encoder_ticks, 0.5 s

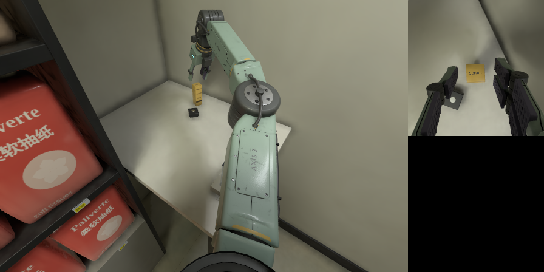R joints 1 101 -81 38 -86 79 -10, 948 291 153, 29 31 -91, 74 -68 0, 52. Torso joints 618. Base. Head 18 45. Camera 234 26 531, 68 22 -70, 31 -95 0
2059,3196,1121,2479,1069,2948,1939,52,618,0,0,2048,2255,2555

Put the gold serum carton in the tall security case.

2073,3169,1117,2505,1066,2925,1925,52,618,0,0,2048,2256,2554
